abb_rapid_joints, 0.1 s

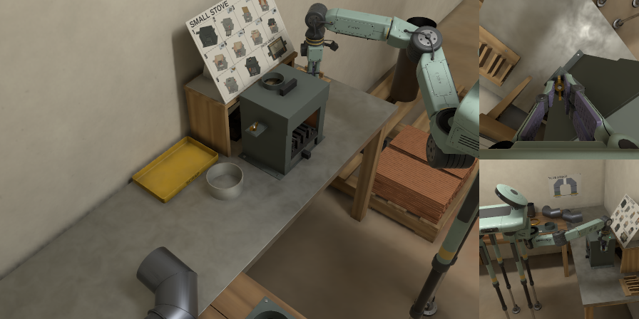R joints 52 115 -94 74 -65 94 161, 799 -130 235, -1 0 -100, -66 75 0, 15. Torso joints 614. Base. Camera 20 1135 1266, 48 -52 -71, -76 -65 -4
MoveAbsJ [51.8,115.0,-93.6,73.8,-64.9,94.0,160.5], vmax, fine, tool0;
g_MoveTo 15.3;
Set_torso [613.9];
Set_base [0.0,0.0,0.0];

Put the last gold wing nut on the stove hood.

MoveAbsJ [51.9,115.1,-93.7,73.8,-64.7,93.8,161.8], vmax, fine, tool0;
g_MoveTo 9.3;
